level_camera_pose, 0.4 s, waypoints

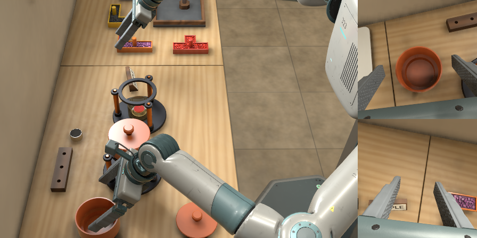R -195 981 1283, -58 82 -3, -5 0 100, 64. L -189 990 635, -59 81 4, 7 0 100, 128. Base. Camera 1122, 1 73 68, 100 -1 0
R451745571442582497495500600064 L453748409441581504507500600128 B500500500

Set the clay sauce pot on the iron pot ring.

L448769409442581503506500600128
